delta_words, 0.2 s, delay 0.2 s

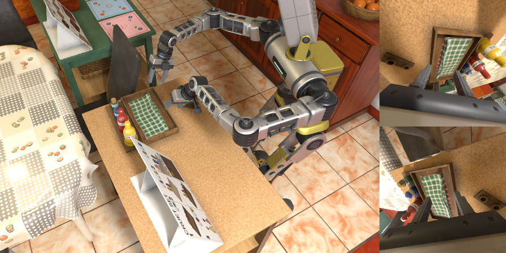R -153 1049 1126, -30 92 -27, 82 39 41, 56. L -68 1046 956, -50 84 21, -82 -39 -42, 56. Base. Camera 1181, 0 78 63, 100 0 0

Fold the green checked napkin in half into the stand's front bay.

R right 8 up 30 away 3 tipaway 3 tipright 7 L right 8 up 29 away 4 tipaway 3 tipright 7 B500500500
